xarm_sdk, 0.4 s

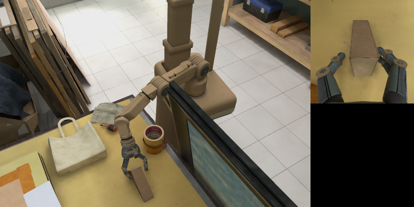R 338 -410 50, 62 1 -78, 12 -99 9, 62, tips 0 -43 122, 10 34 123, -10 34 123. Camera 892 -524 1066, -64 24 -73, 37 93 -2
arm.set_servo_cartesian([337.7, -409.9, 50.1, 173.8, -37.9, 10.9])
arm.set_gripper_position(497)
arm.move_thumb(0.0, -42.5, 122.2)
arm.move_index(9.7, 33.9, 123.1)
arm.move_middle(-9.7, 33.7, 123.2)

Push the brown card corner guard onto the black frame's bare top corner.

arm.set_servo_cartesian([338.4, -409.7, 48.6, 173.7, -37.9, 10.9])
arm.set_gripper_position(230)
arm.move_thumb(0.0, -28.9, 122.3)
arm.move_index(9.7, 22.3, 123.2)
arm.move_middle(-9.7, 21.9, 123.2)
